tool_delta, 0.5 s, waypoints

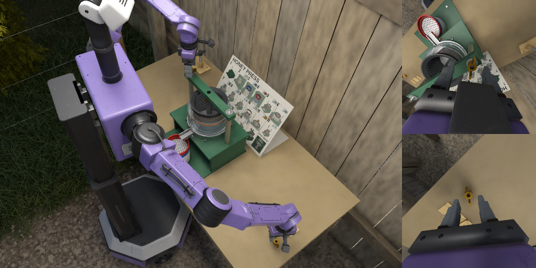R 284 1334 477, 0 100 0, -99 0 -12, 42. L -57 1010 1089, 0 100 0, 16 0 99, 66. Base. Camera 1394, -1 80 59, 100 1 0

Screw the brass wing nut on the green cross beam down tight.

R500500500500500499500 L470451500501500477500 B500500500
